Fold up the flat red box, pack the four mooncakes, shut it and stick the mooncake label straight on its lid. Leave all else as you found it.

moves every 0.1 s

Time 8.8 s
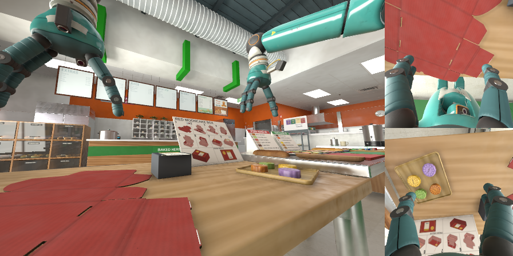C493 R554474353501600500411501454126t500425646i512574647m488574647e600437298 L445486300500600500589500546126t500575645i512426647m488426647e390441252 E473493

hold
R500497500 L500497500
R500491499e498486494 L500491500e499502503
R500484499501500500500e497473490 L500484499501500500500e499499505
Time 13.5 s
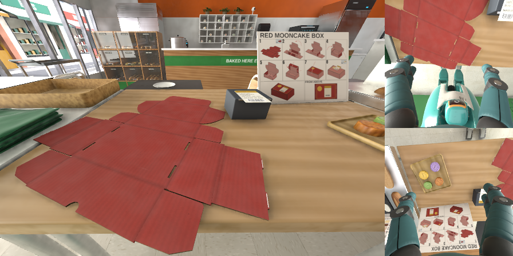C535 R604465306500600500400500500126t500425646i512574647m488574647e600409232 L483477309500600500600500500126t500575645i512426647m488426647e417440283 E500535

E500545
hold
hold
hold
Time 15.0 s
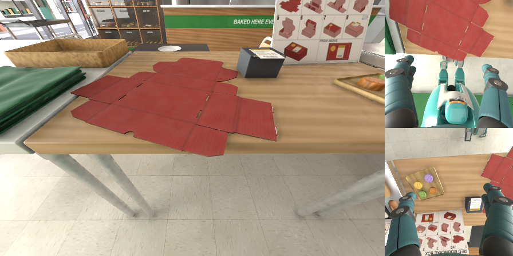C544 R604461307501600500400501500126t500425646i512574647m488574647e600405234 L483474310500600500600500500126t500575645i512426647m488426647e417437285 E500544

B471522501
B481514501
B492506500
hold
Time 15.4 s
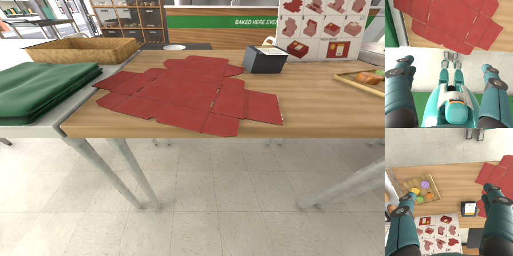C543 R604461307501600500400501500126t500425646i512574647m488574647e601405234 L483474310500600501600500500126t500575645i512426647m488426647e417437285 E500544

L503501504
hold
hold
L499499498
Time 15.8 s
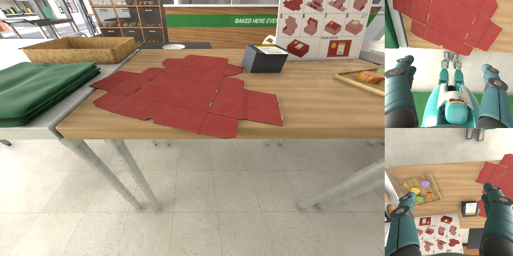C544 R605461308500600500400500500126t500425646i512574647m488574647e600405233 L483473310500600500600500500126t500575645i512426647m488426647e417437284 E500544

hold
hold
hold
hold
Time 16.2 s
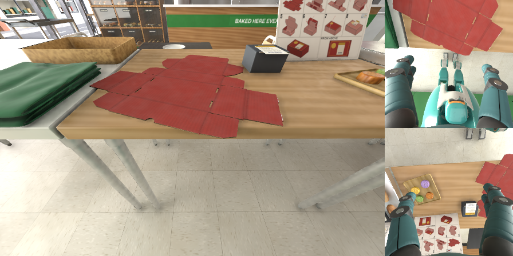C544 R604461308500600500400500500126t500425646i512574647m488574647e600405233 L483474310500600500600500500126t500575645i512426647m488426647e417437284 E500544

E500499
E500484
E500457
E500431
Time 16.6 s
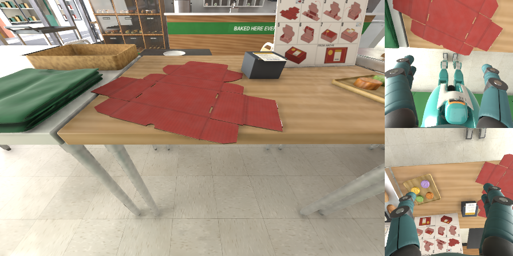C540 R604462307500600500400500500126t500425646i512574647m488574647e600407233 L483475310500600500600500500126t500575645i512426647m488426647e417438284 E500540

E500420
E500431
hold
hold
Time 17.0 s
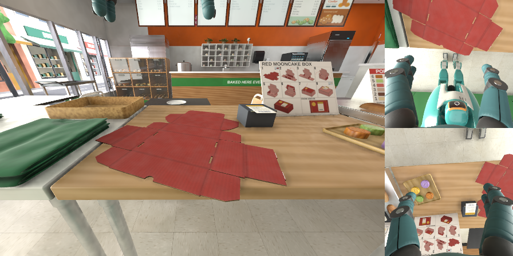C523 R605470305500600500400500500126t500425646i512574647m488574647e600414231 L483482308500600500600500500126t500575645i512426647m488426647e417445282 E500523

hold
hold
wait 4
R501500500
R504499499502498501500
